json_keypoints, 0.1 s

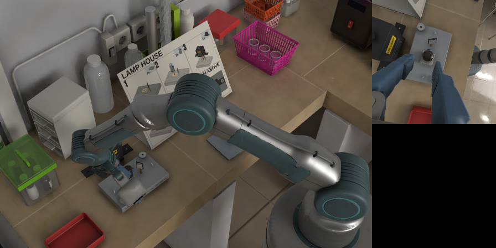R 550 315 113, 5 -41 -91, -99 -10 0, 44. Camera -258 677 1328, 53 -39 -75, -60 -80 0
{"arm": {"points": [544.3, 364.3, 221.9, 581.5, 317.8, 113.0, 517.9, 311.4, 112.7]}}

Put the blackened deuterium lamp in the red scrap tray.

{"arm": {"points": [547.1, 351.2, 195.4, 584.4, 304.9, 86.4, 520.8, 298.5, 86.1]}}
